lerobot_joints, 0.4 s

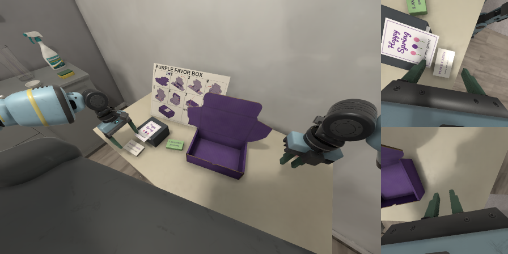R joints 115 49 -98 113 90 -84 64, 452 -223 168, -1 1 -100, -1 -100 -1, 25. L joints 98 83 -95 109 99 -69 -79, 383 415 88, -4 -27 -96, -98 18 -1, 87. Torso joints 444. Base. Head 20 50. Camera 163 25 572, 61 22 -76, 34 -94 0
{"right_j1.pos": 114.9, "right_j2.pos": 49.3, "right_j3.pos": -97.5, "right_j4.pos": 113.0, "right_j5.pos": 90.1, "right_j6.pos": -83.9, "right_j7.pos": 63.9, "right_grip.pos": 22, "left_j1.pos": 98.4, "left_j2.pos": 83.1, "left_j3.pos": -94.7, "left_j4.pos": 108.9, "left_j5.pos": 98.7, "left_j6.pos": -68.8, "left_j7.pos": -79.1, "left_grip.pos": 79, "t1.pos": 443.6, "forward.pos": 0.0, "left.pos": 0.0, "turn_left.pos": 0.0, "pan.pos": 20.1, "tilt.pos": 49.9}

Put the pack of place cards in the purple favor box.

{"right_j1.pos": 115.0, "right_j2.pos": 49.2, "right_j3.pos": -97.5, "right_j4.pos": 112.8, "right_j5.pos": 90.1, "right_j6.pos": -83.9, "right_j7.pos": 63.8, "right_grip.pos": 22, "left_j1.pos": 97.8, "left_j2.pos": 84.2, "left_j3.pos": -93.2, "left_j4.pos": 103.8, "left_j5.pos": 100.7, "left_j6.pos": -71.3, "left_j7.pos": -85.3, "left_grip.pos": 71, "t1.pos": 443.5, "forward.pos": 0.2, "left.pos": 0.1, "turn_left.pos": 0.0, "pan.pos": 20.1, "tilt.pos": 49.9}
